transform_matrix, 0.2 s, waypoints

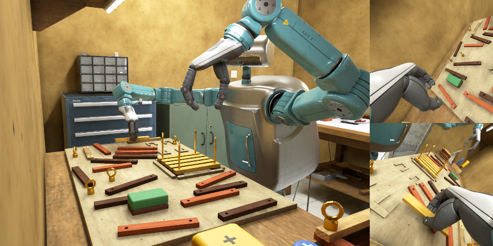R 585 -201 66, 0 0 -100, -7 100 0, 17, tips 15 32 124, 21 64 125, 5 64 125. L 532 425 277, 0 0 -100, -97 24 0, 36, tips 15 -21 124, 21 -72 125, 4 -72 125. Base. Camera 788 960 338, -35 -92 -18, -93 36 1
right matrix: -0.997 -0.073 0.002 0.585 -0.073 0.997 0.000 -0.201 -0.002 0.000 -1.000 0.066; gripper: 0.017; thumb: 0.015 0.032 0.124; index: 0.021 0.064 0.125; middle: 0.005 0.064 0.125
left matrix: -0.238 -0.971 0.000 0.532 -0.971 0.238 0.001 0.425 -0.001 0.000 -1.000 0.277; gripper: 0.036; thumb: 0.015 -0.021 0.124; index: 0.021 -0.072 0.125; middle: 0.004 -0.072 0.125
base: 0.000 0.000 0.000

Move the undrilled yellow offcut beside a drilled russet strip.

right matrix: -0.977 0.214 0.003 0.593 0.214 0.977 0.005 -0.226 -0.002 0.005 -1.000 0.056; gripper: 0.003; thumb: 0.016 0.043 0.120; index: 0.021 0.056 0.122; middle: 0.005 0.060 0.123
left matrix: -0.238 -0.971 0.000 0.531 -0.971 0.238 0.002 0.425 -0.002 0.001 -1.000 0.277
